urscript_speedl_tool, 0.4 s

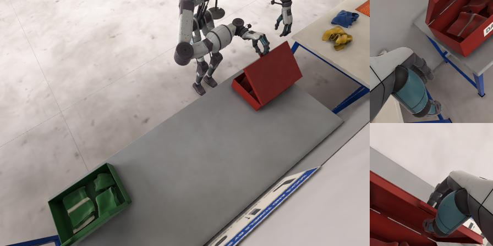R 462 904 939, 44 66 -61, 39 -75 -53, 32, tips 21 32 153, 30 85 155, 6 83 155. L 677 997 1246, -3 99 10, -40 -10 91, 55, tips 21 -20 153, 30 -96 154, 6 -96 154. Base. Camera 1988, -6 90 42, 100 7 0

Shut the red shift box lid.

speedl(in_tool([-0.001, 0.001, -0.001, -0.14, 0.01, 0.00]), a=5) # right
rq_move(181) # right
set_thumb([0.000, 0.000, 0.000]) # right
set_index([-0.001, -0.005, -0.001]) # right
set_middle([0.000, 0.000, 0.000]) # right
speedl(in_tool([0.000, 0.000, 0.000, 0.00, 0.00, 0.00]), a=5) # left
rq_move(136) # left
set_thumb([0.000, 0.000, 0.000]) # left
set_index([0.000, 0.000, 0.000]) # left
set_middle([0.000, 0.000, 0.000]) # left
set_base([0.000, 0.000, 0.000])
